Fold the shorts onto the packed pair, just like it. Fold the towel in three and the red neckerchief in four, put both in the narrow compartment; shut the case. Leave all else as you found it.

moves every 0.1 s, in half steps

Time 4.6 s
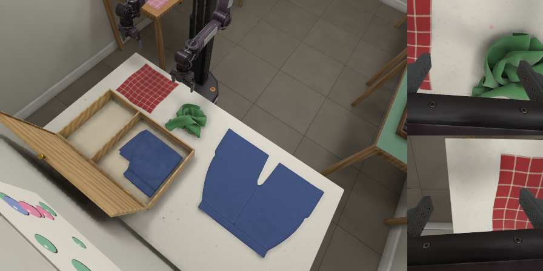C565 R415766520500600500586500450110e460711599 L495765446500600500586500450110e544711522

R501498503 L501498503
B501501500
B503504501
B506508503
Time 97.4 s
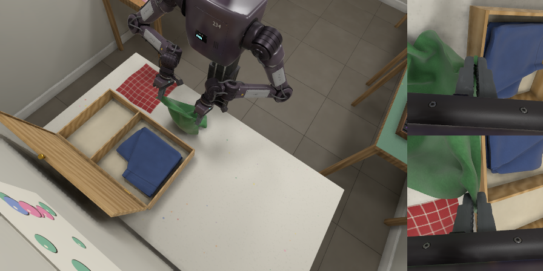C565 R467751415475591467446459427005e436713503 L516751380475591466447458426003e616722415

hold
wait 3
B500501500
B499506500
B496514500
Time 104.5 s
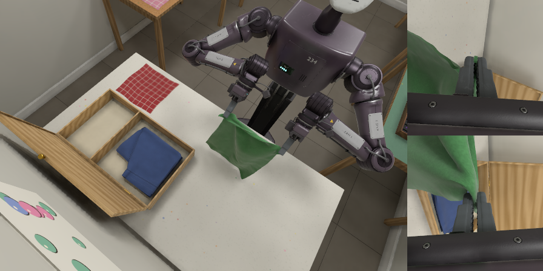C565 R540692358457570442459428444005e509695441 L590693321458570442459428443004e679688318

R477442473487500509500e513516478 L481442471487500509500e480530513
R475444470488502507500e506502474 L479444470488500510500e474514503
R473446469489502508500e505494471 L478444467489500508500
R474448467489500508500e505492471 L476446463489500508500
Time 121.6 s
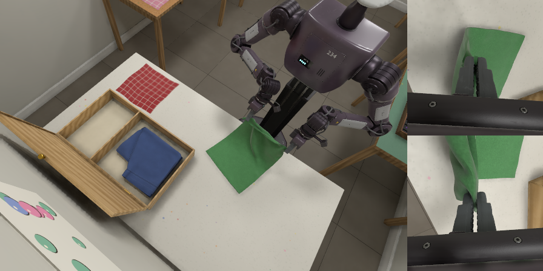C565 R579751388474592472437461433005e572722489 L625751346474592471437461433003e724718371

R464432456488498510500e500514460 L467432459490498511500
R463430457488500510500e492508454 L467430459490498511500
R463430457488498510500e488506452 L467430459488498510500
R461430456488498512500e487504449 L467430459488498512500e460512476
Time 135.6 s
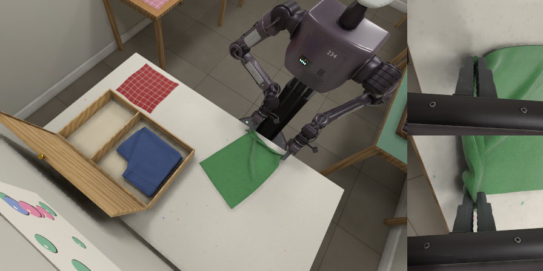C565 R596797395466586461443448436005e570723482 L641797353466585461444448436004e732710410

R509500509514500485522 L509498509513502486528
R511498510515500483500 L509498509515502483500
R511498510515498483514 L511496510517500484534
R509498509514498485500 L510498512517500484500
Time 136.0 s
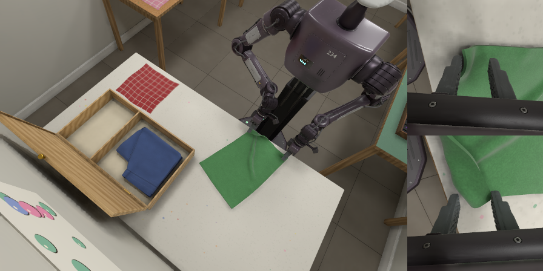C565 R598797397478593472438464431046e574723490 L643797355476593472438463431040e730712409

R508500511513500486504 L509498509514500485510
R507500508510500489500 L507498508511500487500
R505498504508500493500 L506498505508500493500
L504498502504500497500
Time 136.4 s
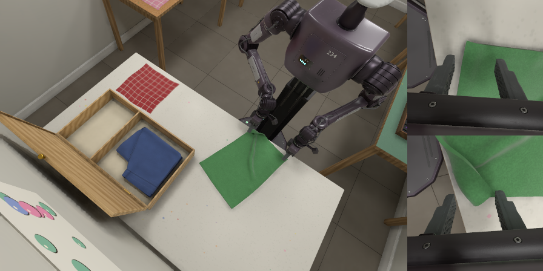C565 R599797398485597480435475428050e584725494 L645797357485597480435475428050e727714409

hold
L499500502
hold
hold
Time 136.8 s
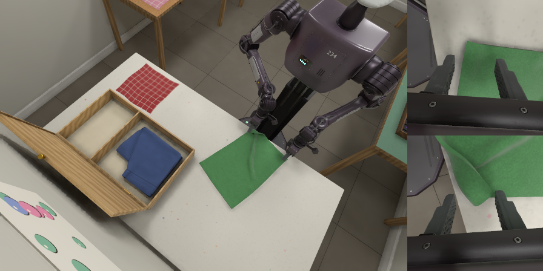C565 R599797398486597480435476428050e584725494 L645797357486597481435476428050e727715408

hold
R500502500502500496500
R499504497504500495500
R498508495511500492500
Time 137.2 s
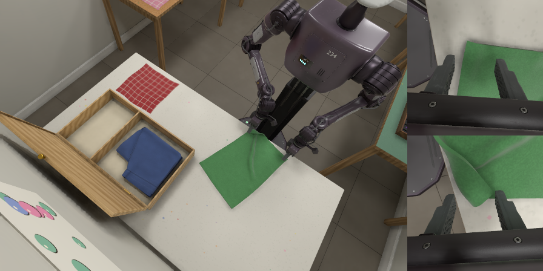C565 R598797398488598483435480427050e587726494 L645797357486597481435476428050e727715408

R496512494516500490500
R500514496516500490500
R502510496513500491500
R505506504508500493500
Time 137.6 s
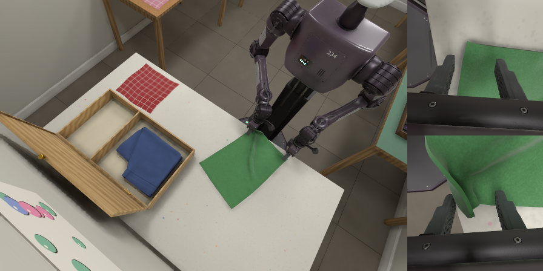C565 R598800396496600494433493426050e599729489 L645797357485597481435476428050e727715408

R508502511504500495500
R514500516
R518500522503500499500
R523502531
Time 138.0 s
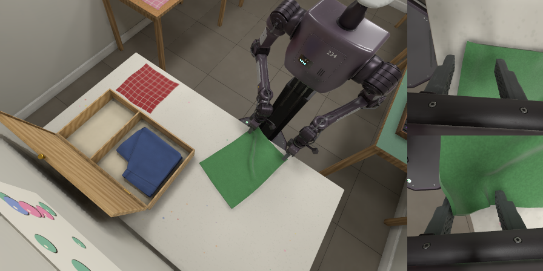C565 R601800400498600496433496426050e601729490 L645797357486597481435476428050e727715408

R527502536
R528500538
R527500536501500498500
R520500528
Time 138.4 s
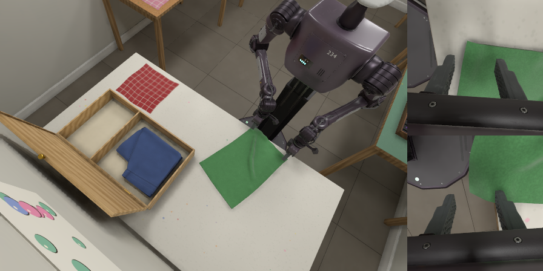C565 R607801408498600497433497426050e599726497 L645797357485597481435476428050e727715408

R514498518
hold
hold
R500500500
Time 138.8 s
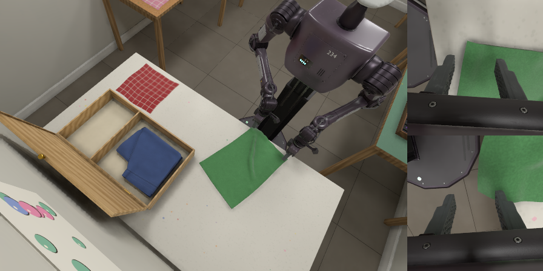C565 R608801410498600497433497425050e598725498 L645797357485597481435476428050e727715409

hold
R500498500 L500498500
R498490499 L498492499501500498500
R495478497 L494482495504500495500
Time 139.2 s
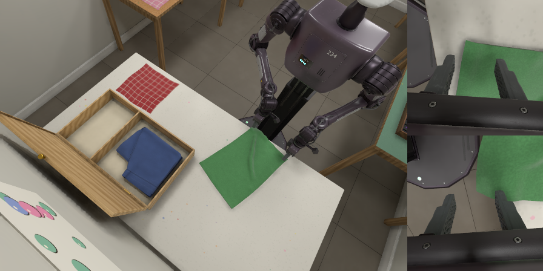C565 R608799409498600497433497426050e598725498 L644796357487597481434477428050e727715408

R488460492499502502500 L486470488510500494500
R483448485499504502500 L478462482513498491500
R472464480500504500500 L469474478512498490500
R466486474 L462490473508500493500
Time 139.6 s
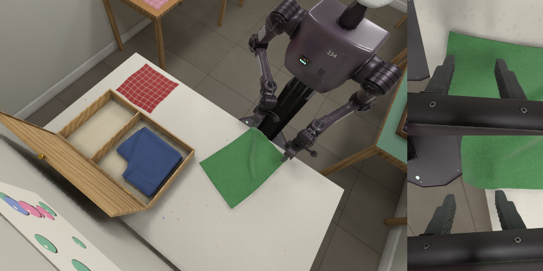C565 R603791406498600497431496427050e598726497 L638790352493599489434487426050e719721406

R463496471502504501500 L458498468506502496500
R458498468 L456498467506502496497
R454500466500504500500 L454498466506502496497
R451500465 L451500467506502496500
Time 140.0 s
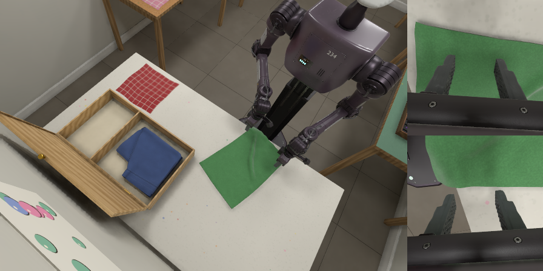C565 R593791398498600498429497429050e602729490 L628790344496600495433493427047e705728401

R447498463500504500500 L450500466504502497500
R443498461500504500497 L447500463504502497500
R440500459 L445500462504502497500
R436500457500504500500 L443500461503504499500
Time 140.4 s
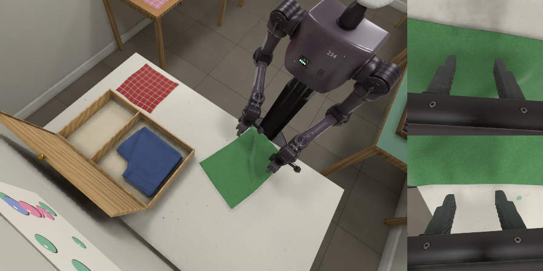C565 R582791390498600498428497430050e605732479 L617790337498600498431497427047e691732392

R432500453 L439500461503504499500
R428500451500504500500 L435500459501504498500
R425500449 L434502457501504498500
R421500448500502500500 L433504456500506500497
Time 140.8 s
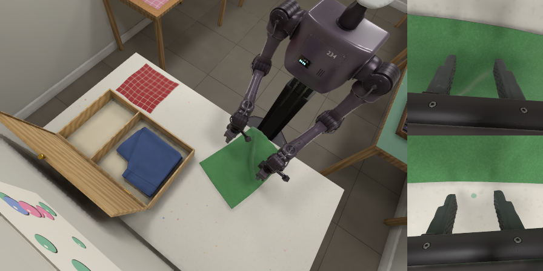C565 R565791379499600499426498433047e601733463 L603791327500600500429499430047e676732381

R416500445500502500500 L428504456500506500497
R414502444500504500500 L426504455500506500500
R419502447 L430502457500506500500
R429500454500502500500 L441502462500504500500
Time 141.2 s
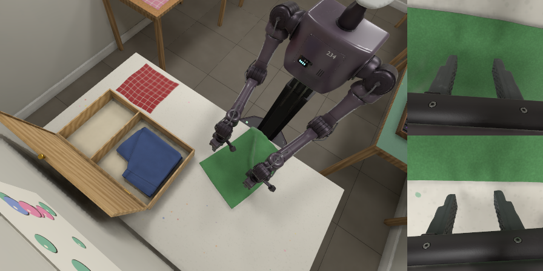C565 R546792366500600499425499434047e592729445 L587792316500600500426501433044e660727370

R451498467 L459500475499504502500
R471498481500500500500e468482471 L476500486
R487498494 L491498496
hold
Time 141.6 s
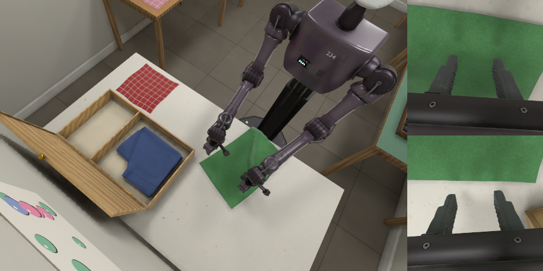C565 R538793360500600500424500434047e585726438 L580793312500600500424500435044e653723365

hold
hold
hold
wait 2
L503500499
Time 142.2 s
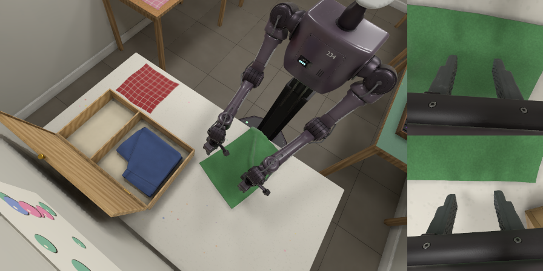C565 R538793360500600500424500435047e585726438 L580793312500600500424500435044e653723365

hold
L502498501
hold
hold
B503503498
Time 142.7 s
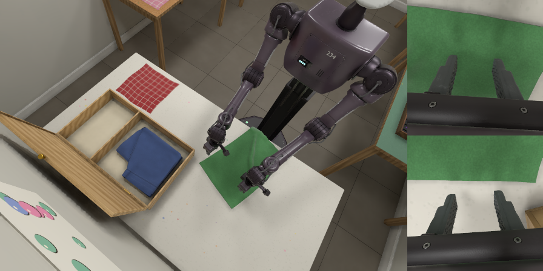C565 R538793360500600500424500435047e585726438 L580793312500600500424500435044e653723365

B511512491
B521524483
B529532477
B532535476
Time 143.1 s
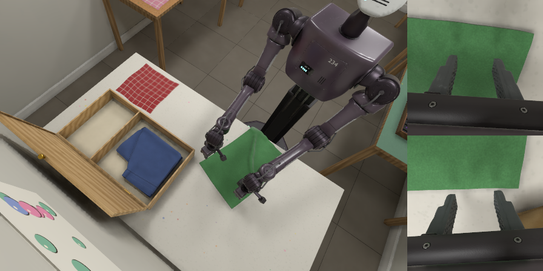C565 R535793352500600500421500439047e586725428 L574793302500600500421500439044e650723353

B528532479
B520522484
B509509492
L503490517498500499500
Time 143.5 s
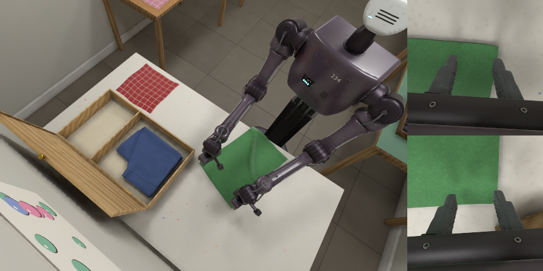C565 R532793345500600500419500442047e587726419 L569793293500600500419500442044e647723340

hold
hold
hold
hold
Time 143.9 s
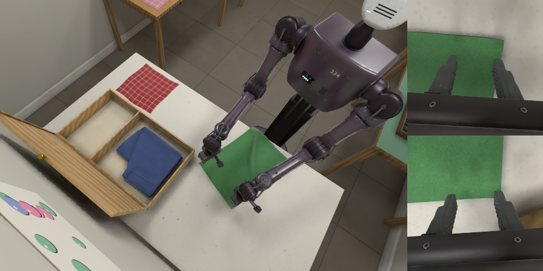C565 R532793347500600500419500442047e586726419 L569793295500600500419500442044e647723340

hold
hold
hold
hold
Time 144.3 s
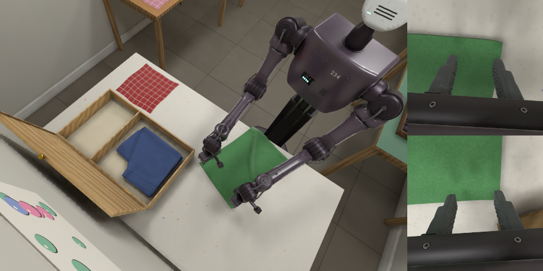C565 R532793346500600500419500442047e586726419 L569793294500600500419500442044e647723340

R499506502 L499506502
R496516498 L496516500
R494526499 L494524499
R494530499 L493528501
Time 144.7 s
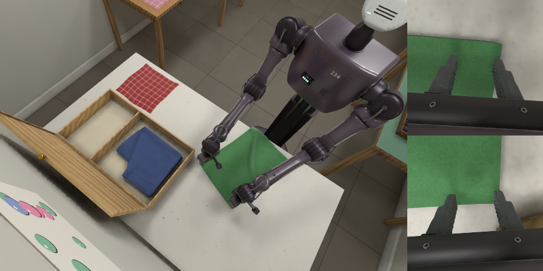C565 R531797346500600500419500442047e585725418 L568797294500600500419500442044e645722339

R496526500 L495524502
R497518501 L496516503
R499508502 L499506502
hold
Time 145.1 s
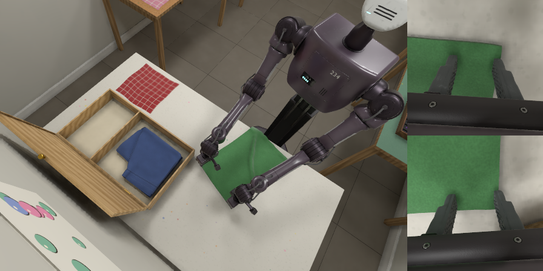C565 R530801346500600500419500442047e584724417 L567801294500600500419500442044e643720338

R501498503
L504498502
hold
R502500501 L502502501
R502502501 L502504501
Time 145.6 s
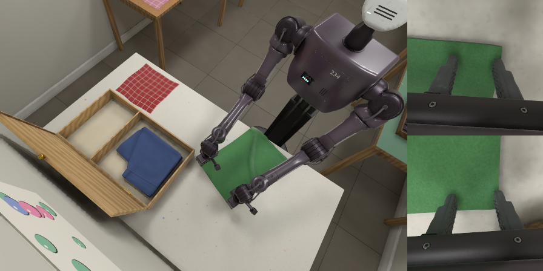C565 R530801346500600500419500442047e584724417 L567801294500600500419500442044e643720338

R502502501 L501504503
L503504504
R502500501500500500497 L504504502
R502502501500500500508 L504504502
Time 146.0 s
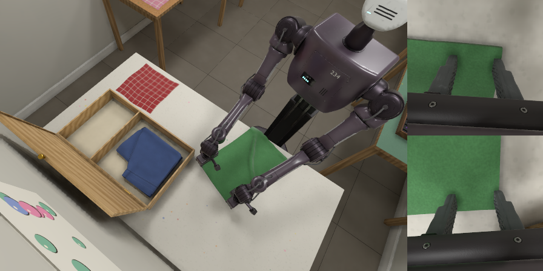C565 R530802346500600500419500442047e584724416 L567802294500600500419500442044e642720338

L504504502
R501502503500500500496 L504504502500500500495
R503504504
R503502504500500500490 L505506503500500500490
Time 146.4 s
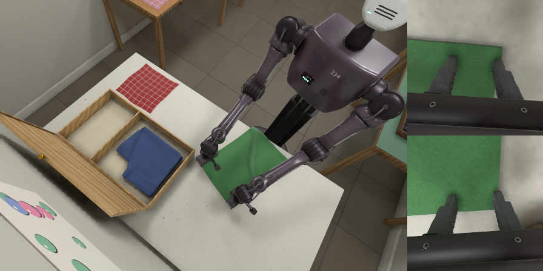C565 R530802346500600500419500442041e583723416 L567802294500600500419500442044e642720338

R505504504
L505504504
L505504503500500500497
L505506503
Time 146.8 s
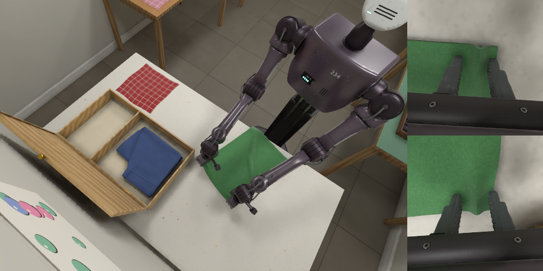C565 R530802346500600500419500442034e584724416 L567802294500600500419500442032e643720338

hold
R503504504500500500494 L505506503500500500496
R505504504
R505504504500500500490 L505504503501500498494
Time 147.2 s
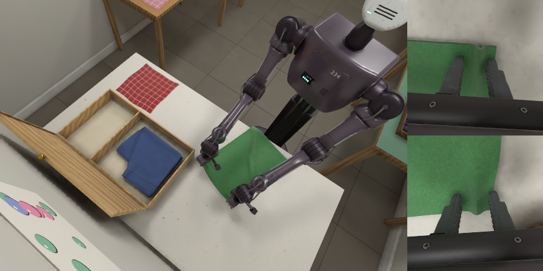C565 R531802346500600499419500442034e584724416 L567802294500600500419500442022e643720338

R505506504 L507506504
R505504504503500499490 L507506504500500500495
R506504505502500501492
R506504505500500500490 L507506504500500500494
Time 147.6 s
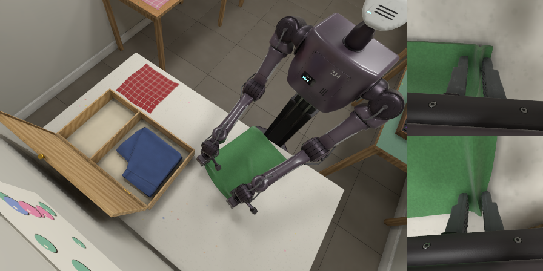C565 R531802346500600500419500442014e584724417 L568802295500600500419500442012e643720338

R505504504500500500495
R505506504 L506506505
L507508504
R505506504501500498496 L507508504501500498496
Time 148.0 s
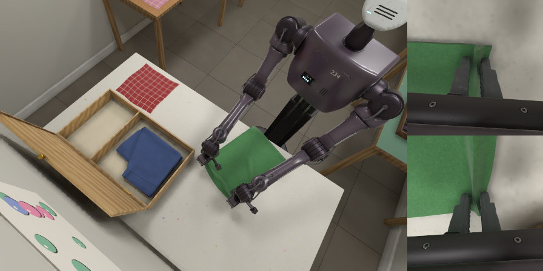C565 R531802346499600500419499442008e584724417 L568802295499600499419499442007e644721338

hold
R506506505 L507506504
L509506504
R505504507 L509508504
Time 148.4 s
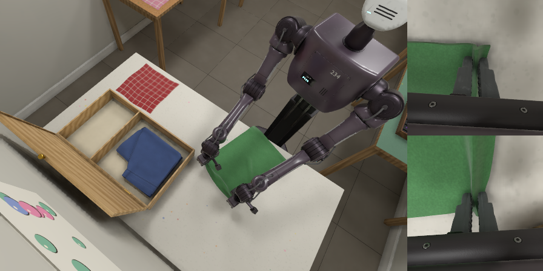C565 R531802347500600500419500442008e584724417 L568802295500600500419500442007e644721338

hold
hold
R505506504
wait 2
R501502503499500502500 L505504503500500500500
R498498499498500504500 L504500502499500502500
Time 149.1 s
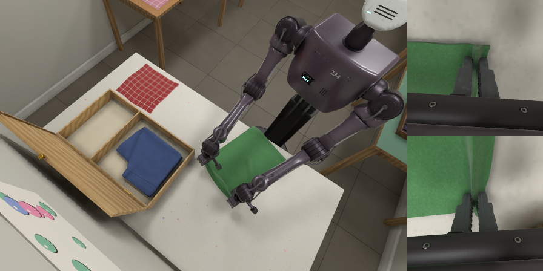C565 R531802347499600499419499442007e585725417 L568802295499600499419499442007e644721339

R490492493497500505500 L498494495497500505500
R482486487494500508495 L490488488494498508495
R477486480490498511500 L482486482492498512500
R474490476491498513500 L479490479492498512500
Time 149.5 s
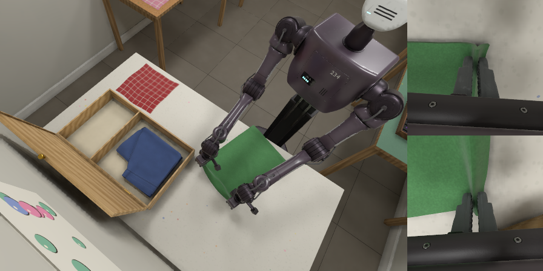C565 R527800343492600494420490441007e584724418 L565800292492600495420491441006e645722339

R472492475492498512500 L477492478490496511500
R472494475493496510500 L477494478491496509500
R474496476493496510500 L481496480494496508500
R478496480494498508500 L482496482494498508500
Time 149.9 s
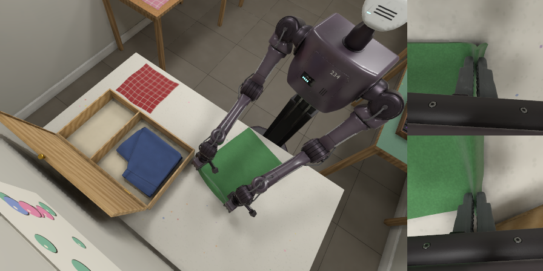C565 R520799337485598489422482440004e581722415 L560800287486599489422483440004e643720337

R486496487496498505500 L487498489495498506500
R491496491496498503500 L494496495
L498498499
L500498500499500502500
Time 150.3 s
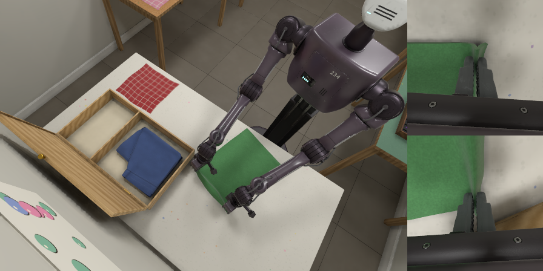C565 R519799335484598488423480440004e579720413 L558800285485598488423480440004e642719336

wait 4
L504498502
hold
hold
hold
R503494504499500502500 L503492504
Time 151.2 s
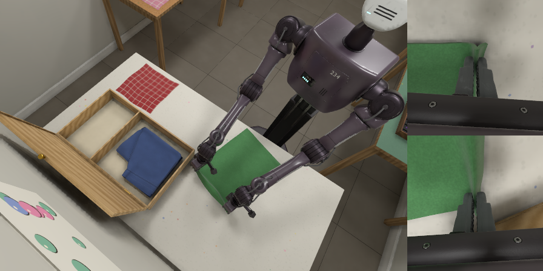C565 R519799335484598488423480440004e579721413 L558800285484598488423480440004e642719336

R505488504 L504484506499500502500
R507478508498500504500 L507476508498500504500
R510470512 L510468512497500505500
R514464516496498505500 L516462517496498505500
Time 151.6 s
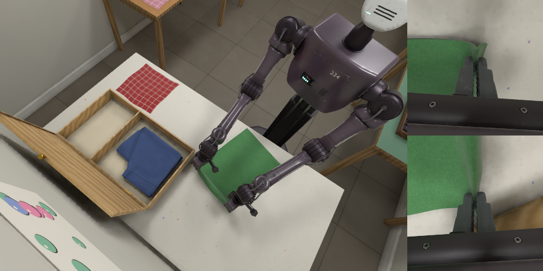C565 R519796336483598487423478440004e581723417 L559796286483598487423478440004e646722339

R517462520495498506500 L519460520495498506500
R522464524494500508500 L523464525494500508500
R527468527494500508500 L528470525494500508500
R531474528493500510500 L531474527494498508500
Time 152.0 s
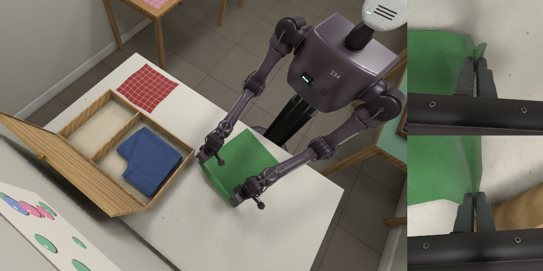C565 R525787342478596482425472441004e587728427 L564787292477596482425471441004e657728344

R531476527493500510500 L533476528493498510500
R533480528493498510500e514512554 L535480528493500510500
R535484528493498510500e512508557 L537484529493500510500
R537492529490500511500e513506560 L537492529490500511500e557510524
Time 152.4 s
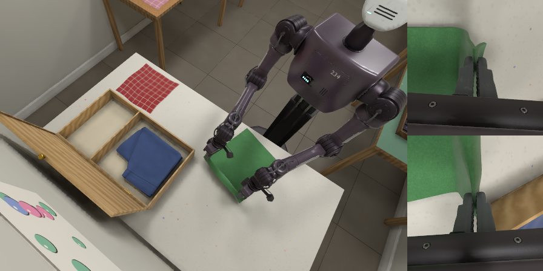C565 R532783348471593477428463442004e592731440 L572783298471593477428463442004e670732349

R539498530490500511500 L538498532490500511500
R538504532492500512500 L539502530490500511500
R537508529492500512500 L537508529489500513500
R535514528489500513500 L535514528491500513500
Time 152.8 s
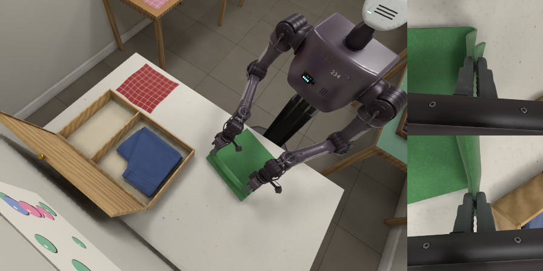C565 R540783354463588471431453445004e593731454 L580783305463588470431453445004e685733353

R535518528489500513500 L535518528492500512500
R535520528489500513500 L534520530489500513500
R533524528490500511500e490486542 L533522528489500513500
R529528523492500512500 L531528524492500512500
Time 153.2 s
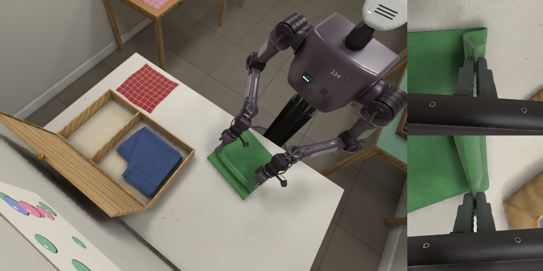C565 R548788360456582464436443449004e592728466 L588788311456582465436443449004e698730355

R525534521493500510500 L525534521493500510500
R521534517493500510500 L521534517492500507500
R518530513494500508500 L516530512494500508500
R511520510 L512522508
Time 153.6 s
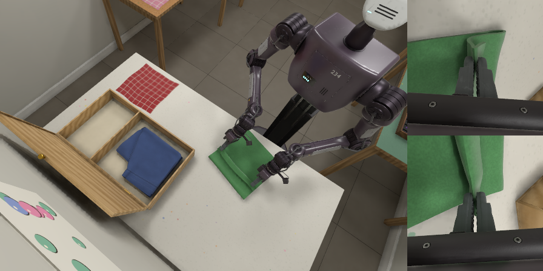C565 R552796364450577460440437452004e593728469 L592795315451578461439437451004e703729357

R506512505498500504500 L508512506496500503500
R504504502 L503504504
hold
hold
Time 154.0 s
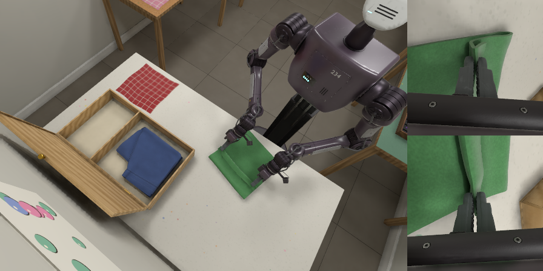C565 R553797365449576460440436452004e594728469 L593797315450577460440436452004e704729357

hold
hold
R502500501501500498508 L502498501502500501508
R502500501502500496510 L502500501504500497510
R504498502505500494506 L504500502505500494506
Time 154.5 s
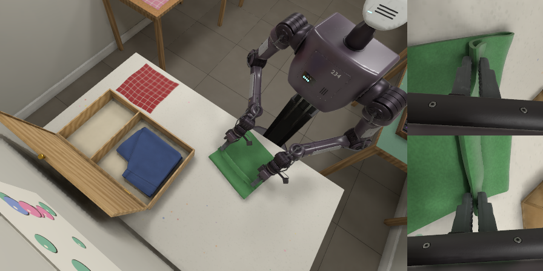C565 R553798365451578461439438451013e594728469 L593797315451578461439438451014e703729357

R503498504507500490513 L504498502507500490510
R505496504509500487500 L505498504511500487500
R508498506512500484515 L506498505512500484515
R510498507515500483500 L510498507512500484500
